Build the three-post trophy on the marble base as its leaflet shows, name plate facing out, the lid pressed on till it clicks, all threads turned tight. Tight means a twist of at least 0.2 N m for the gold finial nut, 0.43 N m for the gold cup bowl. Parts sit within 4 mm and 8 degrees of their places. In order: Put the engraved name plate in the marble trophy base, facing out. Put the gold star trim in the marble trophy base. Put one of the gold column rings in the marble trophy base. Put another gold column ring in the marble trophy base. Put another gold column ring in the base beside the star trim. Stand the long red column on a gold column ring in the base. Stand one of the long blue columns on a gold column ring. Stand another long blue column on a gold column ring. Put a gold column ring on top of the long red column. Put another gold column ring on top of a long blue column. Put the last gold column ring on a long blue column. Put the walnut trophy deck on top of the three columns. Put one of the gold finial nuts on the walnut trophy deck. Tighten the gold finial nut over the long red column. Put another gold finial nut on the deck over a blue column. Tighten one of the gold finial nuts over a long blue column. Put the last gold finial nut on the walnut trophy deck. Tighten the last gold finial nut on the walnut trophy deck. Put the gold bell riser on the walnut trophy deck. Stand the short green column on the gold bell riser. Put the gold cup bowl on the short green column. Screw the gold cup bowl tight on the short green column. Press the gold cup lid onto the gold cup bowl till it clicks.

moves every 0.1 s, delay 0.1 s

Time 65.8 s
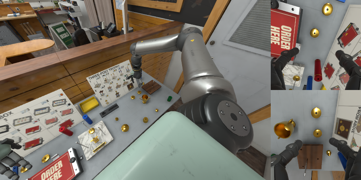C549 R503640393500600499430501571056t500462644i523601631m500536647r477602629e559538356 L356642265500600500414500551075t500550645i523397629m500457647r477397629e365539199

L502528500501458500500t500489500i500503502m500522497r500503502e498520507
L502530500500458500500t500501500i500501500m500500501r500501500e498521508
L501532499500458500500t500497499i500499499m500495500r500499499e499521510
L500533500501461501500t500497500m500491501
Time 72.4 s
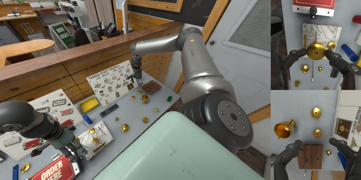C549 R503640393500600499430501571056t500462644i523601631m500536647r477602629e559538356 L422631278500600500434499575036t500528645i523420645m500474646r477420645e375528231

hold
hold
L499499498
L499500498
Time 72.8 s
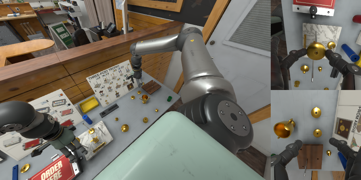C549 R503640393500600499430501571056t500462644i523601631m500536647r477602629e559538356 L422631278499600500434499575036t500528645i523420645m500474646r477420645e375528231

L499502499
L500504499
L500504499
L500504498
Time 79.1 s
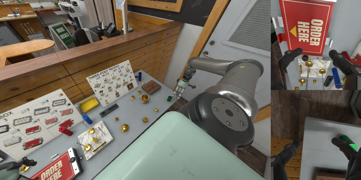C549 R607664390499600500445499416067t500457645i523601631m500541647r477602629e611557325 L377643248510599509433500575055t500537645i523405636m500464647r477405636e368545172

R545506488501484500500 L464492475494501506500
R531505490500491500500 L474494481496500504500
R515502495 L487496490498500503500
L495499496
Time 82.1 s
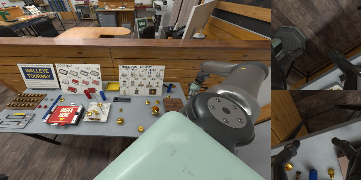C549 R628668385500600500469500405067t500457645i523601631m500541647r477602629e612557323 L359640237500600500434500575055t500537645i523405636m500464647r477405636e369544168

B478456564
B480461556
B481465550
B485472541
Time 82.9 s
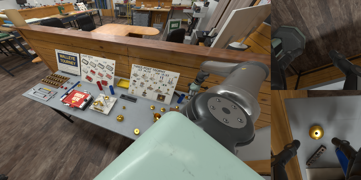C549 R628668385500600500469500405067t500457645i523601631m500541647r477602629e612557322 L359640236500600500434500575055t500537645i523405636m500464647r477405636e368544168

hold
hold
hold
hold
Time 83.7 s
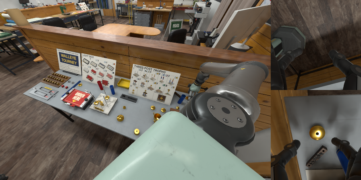C549 R629671383500600500469500405065t500458645i523601631m500540647r477602629e613557323 L360640236500600500434500575055t500537645i523405636m500464647r477405636e369544168

R500523497t500505500i500502498m500495500
R500514498t500505500m500495500
Rt500505500m500495500
R500501498t500505500m500495500
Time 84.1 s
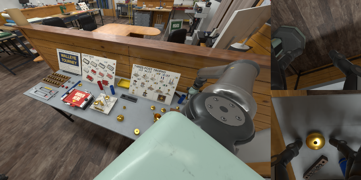C549 R630679382500600500468500405056t500462645i523600631m500535647r477602629e610558327 L360640236500600500434500575055t500537645i523405636m500464647r477405636e370544168

Rt500505500m500495500
Rt500505500m500495500
Rt500506500m500495500
Rm500495500
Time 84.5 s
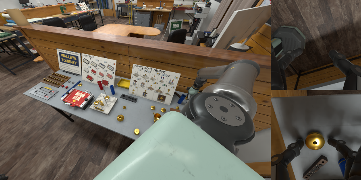C549 R630679383500600500468500405048t500466646i523600631m500532647r477602629e610558327 L360640237500600500434500575055t500537645i523405636m500464647r477405636e369544168

Rt500506499m500495500
Rt500506499m500495500
Rt500506500m500495500
Rt500505500m500495500
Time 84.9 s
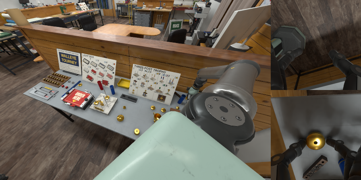C549 R629679382500600500468500405040t500471645i523600631m500529647r477602629e610558327 L360640237500600500434500575055t500537645i523405636m500464647r477405636e369544168

Rt500505500m500495500
Rt500503499i500502498m500496499
Rt500507498i500500499m500490497r500496503
Rt500510497i500496503m500483495r500494505
Rt500511497i500494505r500494505
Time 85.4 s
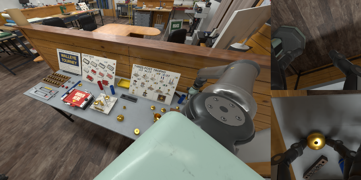C549 R629679383500600500468500405037t500473645i523598633m500527646r477600631e610558327 L360640237500600500434500575055t500537645i523405636m500464647r477405636e369544168

Ri500495504m500484496r500494505
R500500498t500511497i500496503r500494505
Rr500493505
Ri500497502r500493504
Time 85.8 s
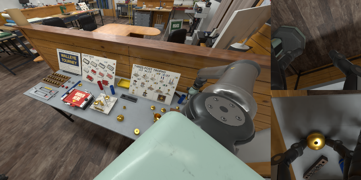C549 R629679382500600500468500405036t500473645i523592638m500526646r477594636e610558327 L360640237500600500434500575055t500537645i523405636m500464647r477405636e369544168

Rr500493504
Rr500493504
Ri500499500r500493504
Ri500499501r500493504
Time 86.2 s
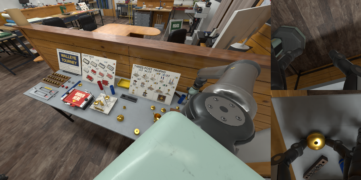C549 R629679382500600500468500405036t500473645i523589640m500526646r477585642e610558327 L360640236500600500434500575055t500537645i523405636m500464647r477405636e369544168

Ri500498501
Ri500496502r500496502
Ri500498501
Ri500497501
Ri500497502
R500497498
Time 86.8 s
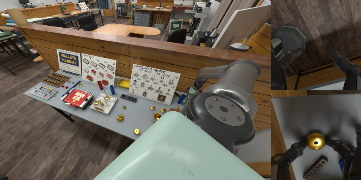C549 R629679382500600500468500405036t500473645i523584642m500526646r477578645e610558327 L360640236500600500434500575055t500537645i523405636m500464647r477405636e369544168

R500485498i500496502r500499500
R499470498i500499500e512492484
R495457493e518491476
R489449488i500499500
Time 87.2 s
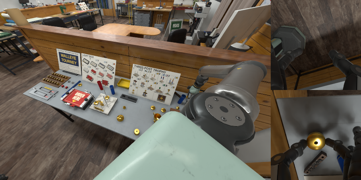C549 R629672382500600500468500405036t500473645i523581644m500526646r477577645e613557322 L360640236500600500434500575055t500537645i523405636m500464647r477405636e369544167

R478454483
R469463479i500497501
R461473479500499501500e509485480 Le500500500
R454481479500498501500e504477488
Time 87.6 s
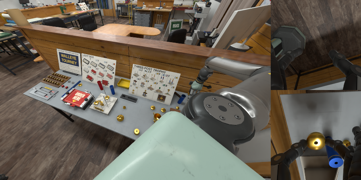C549 R621653376500600501469501405036t500473645i523580644m500526646r477577645e621553309 L360640237500600500434500575055t500537645i523405636m500464647r477405636e369544168

R449487478499497501500e501482495
R445490480499496501500e500489499
R446492482499496501500e497494506
R444493484499496501500e495498512
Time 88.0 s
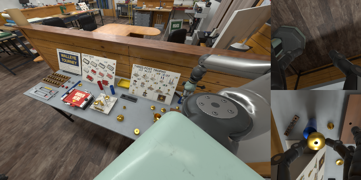C549 R599646367500600501473501404036t500473645i523578645m500526646r477577645e623545305 L360640237500600500434500575055t500537645i523405636m500464647r477405636e369544168

R441493486500496500500e492503518
R438494486500495500500e490510523
R437494487500494501500e485514528
R435493489500494501500
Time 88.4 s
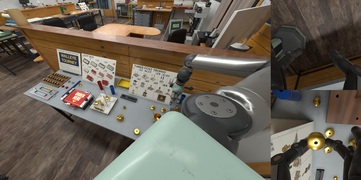C549 R573644361500600500479500402036t500473645i523578645m500526646r477577645e620547312 L360640237500600500434500575055t500537645i523405636m500464647r477405636e369544168

R435494489499494500500
R437493490499494500500
R445494492500495501500
R455495494500496501500
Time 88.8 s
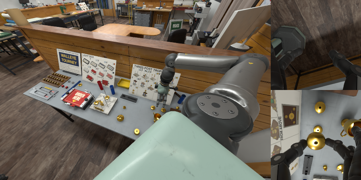C549 R542641357500600500489500401036t500473645i523578645m500526646r477577645e605553332 L360640236500600500434500575055t500537645i523405636m500464647r477405636e370544168

R461495495500496500500e468502529 Le501500501
R454494495500496500500e460496533
R441492495500495501500e446489537 Le500499502
R435493494499494500500e436481536
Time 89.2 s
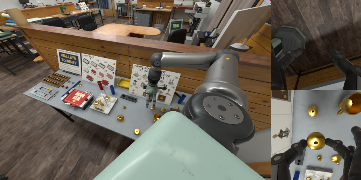C549 R521639355499600500495500400036t500473645i523578645m500526646r477577645e587552347 L360640236500600500434500575055t500537645i523405636m500464647r477405636e369544168

R434491496500494500500e431472530
R434490496500494500500e428464522
R435490496500495501500e427464513
R437489497500496501500e433476507
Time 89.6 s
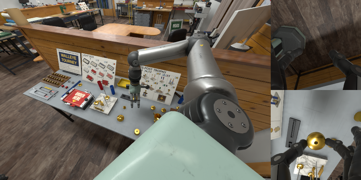C549 R496635353500600500503500400036t500473645i523578645m500526646r477577645e565541355 L360640236500600500434500575055t500537645i523405636m500464647r477405636e370544167

R437490498500496501500e434487502
R435491498500496501500
R435490499
R439489500500499501500
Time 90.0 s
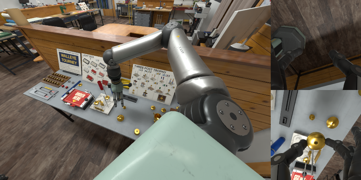C549 R467631353500600500509500400036t500473645i523578645m500526646r477577645e535534357 L360640236500600500434500575055t500537645i523405636m500464647r477405636e370544168

R442489500
R451491500
R465493501e461491482
R481496501e475489486
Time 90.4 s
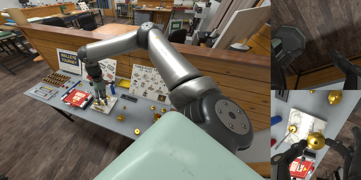C549 R442627354500600499510499401036t500473645i523578645m500526646r477577645e512533351 L360640236500600500434500575055t500537645i523405636m500464647r477405636e371544167

R494497501
hold
hold
hold
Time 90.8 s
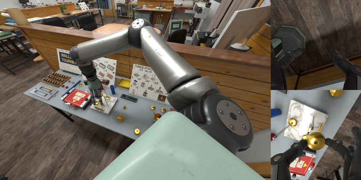C549 R436626354499600500510500401036t500473645i523578645m500526646r477577645e506530348 L360640236500600500434500575055t500537645i523405636m500464647r477405636e370544168

hold
hold
R503500499
hold
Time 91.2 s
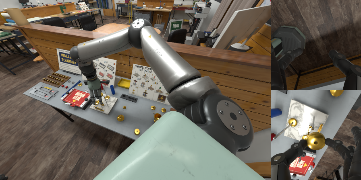C549 R436626354499600500510500401036t500473645i523578645m500526646r477577645e506530348 L360640236500600500434500575055t500537645i523405636m500464647r477405636e371544167

hold
R502499500
hold
R503499501
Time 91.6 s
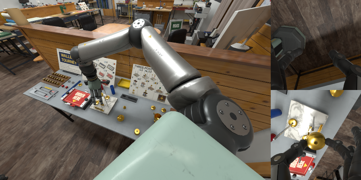C549 R437626354499600500510500401036t500473645i523578645m500526646r477577645e507530348 L360640236500600500434500575055t500537645i523405636m500464647r477405636e370544167

R509501504501500499500
R514504506501500498500
R512507504
R506507502
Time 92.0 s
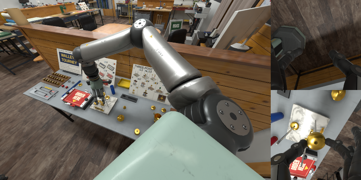C549 R440628356501600500510500401036t500473645i523578645m500526646r477577645e508530349 L360640236500600500434500575055t500537645i523405636m500464647r477405636e370544167

R503504501501500500500
hold
hold
hold
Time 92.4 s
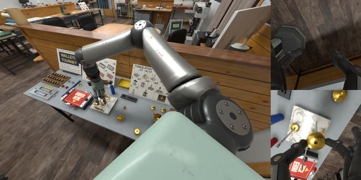C549 R441629356501600501510501401036t500473645i523578645m500526646r477577645e508531349 L360640236500600500434500575055t500537645i523405636m500464647r477405636e371544167

hold
R502500499500499500500
R502502499
R502503499
R502504499
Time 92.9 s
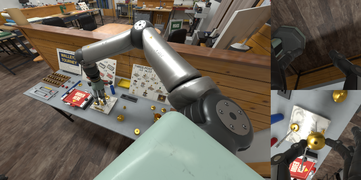C549 R441630356501600501511501401036t500473645i523578645m500526646r477577645e508531349 L360640236500600500434500575055t500537645i523405636m500464647r477405636e370544167

R502504500
R502504500
R501504500
R501504500
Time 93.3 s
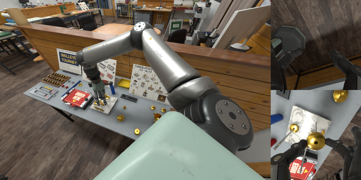C549 R441632356502600501511501401036t500473645i523578645m500526646r477577645e508533349 L360640236500600500434500575055t500537645i523405636m500464647r477405636e371544167

R501503500
R502503499
R502504499
R502504500
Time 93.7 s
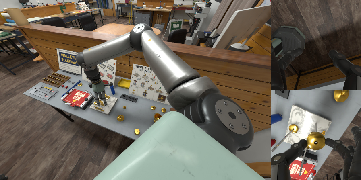C549 R441634356502600501511501401036t500473645i523578645m500526646r477577645e508534349 L360640236500600500434500575055t500537645i523405636m500464647r477405636e371544167

hold
hold
hold
R503509500499500508500
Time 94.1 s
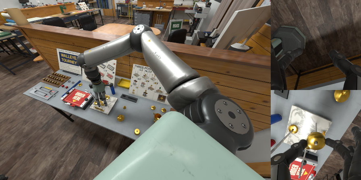C549 R441635356501600501511501401036t500473645i523578645m500526646r477577645e508534349 L360640236500600500434500575055t500537645i523405636m500464647r477405636e371544167

R504519500498500518500
R506525501497500525500
R507528501496500529500
R506533500497500525500e554536511
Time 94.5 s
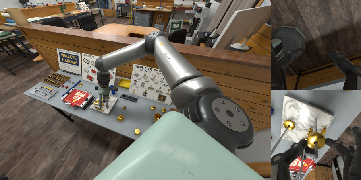C549 R441644356474597498511501401036t500473645i523578645m500526646r477577645e524541356 L360640236500600500434500575055t500537645i523405636m500464647r477405636e371544167

R503536500498500518500e531534504
R502540500499500510500e510530501
R501540500
R500535499
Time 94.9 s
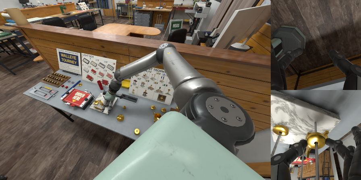C549 R441659357454588496510501401036t500473645i523578645m500527646r477577645e539554359 L360639236500600500434500575055t500537645i523405636m500464647r477405636e370543167

R501528499
R501516499
R501505499
hold
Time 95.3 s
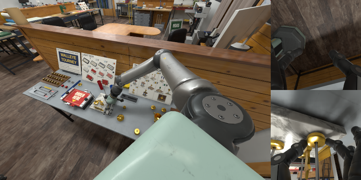C549 R441669356453588496511501401036t500473645i523578645m500526646r477577645e537562358 L360639236500600500434500575055t500537645i523405636m500464647r477405636e370544167

hold
R501499500t500508498m500488497
Rt500503499m500496499
Rt500499500m500501500
hold
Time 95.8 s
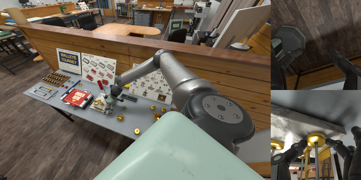C549 R441669356453588496511501401037t500473645i523578645m500527646r477577645e537562358 L360639236500600500434500575055t500537645i523405636m500464647r477405636e370544167

Rt500499500
Rt500499500m500501500
Rt500497500m500503500
Rt500493500i500508496m500506500r500508496
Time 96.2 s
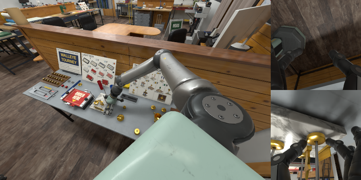C549 R441669357453588496511501401039t500472645i523578645m500528646r477577645e537562358 L360639236500600500434500575055t500537645i523405636m500464647r477405636e370544167

Rt500491500i500516491m500507500r500516491
Ri500517490r500517491
Ri500515490r500516490
Ri500510492r500511492
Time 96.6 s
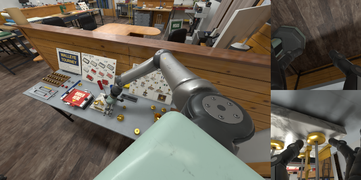C549 R441669356453588496511501401054t500464645i523595635m500535646r477595635e537562358 L360639236500600500434500575055t500537645i523405636m500464647r477405636e370544167

Ri500507495r500507494
hold
R502498500
R506490500i500501499r500503497
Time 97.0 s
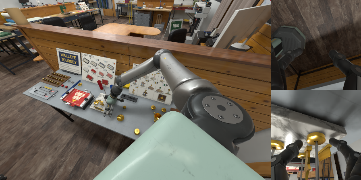C549 R441669356453588496511501401055t500463645i523602630m500536646r477600631e537562358 L360639236500600500434500575055t500537645i523405636m500464647r477405636e370544167

R511481500
R515474501
R517471501
R514473502
